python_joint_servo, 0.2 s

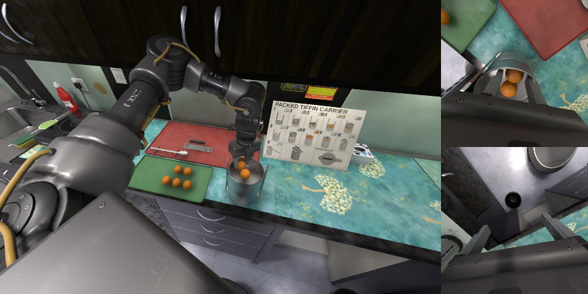R joints -4 132 -6 119 -57 31 128, 355 -524 327, 0 0 -100, 0 100 0, 110. L joints 106 24 -118 102 -67 10 41, 525 199 156, 0 0 -100, 81 -58 0, 47. Torso joints 798. Base. Head 33 44. Camera 120 44 658, 61 39 -69, 54 -84 0
right.servo_j([-0.078, 2.312, -0.102, 2.082, -1.002, 0.538, 2.234])
right.gripper.move(0.110)
left.servo_j([1.846, 0.427, -2.054, 1.782, -1.162, 0.170, 0.709])
left.gripper.move(0.047)
torso.move(0.798)
base.move(0.000, 0.000, 0.000)
head.move(0.570, 0.768)

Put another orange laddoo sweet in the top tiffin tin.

right.servo_j([-0.077, 2.312, -0.103, 2.083, -1.002, 0.538, 2.234])
left.servo_j([1.887, 0.436, -2.037, 1.794, -1.189, 0.208, 0.706])
left.gripper.move(0.052)
